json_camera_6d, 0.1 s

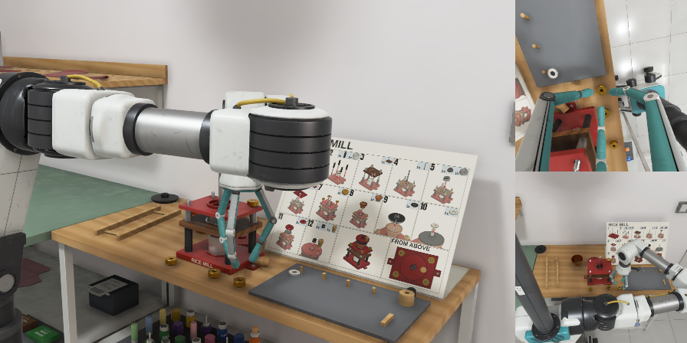R -35 172 1086, -2 97 23, -97 3 -24, 36, tips 0 -24 199, 21 12 199, -21 13 199. Base. Camera 471, 2 -97 -22
{"arm": {"position": [-0.035, 0.172, 1.086], "rotation": [0.238, 0.227, -0.945, -0.971, 0.031, -0.237], "gripper": 0.036, "thumb": [0.000, -0.024, 0.199], "index": [0.021, 0.012, 0.199], "middle": [-0.021, 0.013, 0.199]}, "base": [0.000, 0.000, 0.000]}

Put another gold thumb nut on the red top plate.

{"arm": {"position": [-0.036, 0.177, 1.088], "rotation": [0.238, 0.227, -0.944, -0.971, 0.031, -0.237], "gripper": 0.036, "thumb": [0.000, -0.024, 0.199], "index": [0.022, 0.012, 0.199], "middle": [-0.021, 0.013, 0.199]}, "base": [0.000, 0.000, 0.000]}
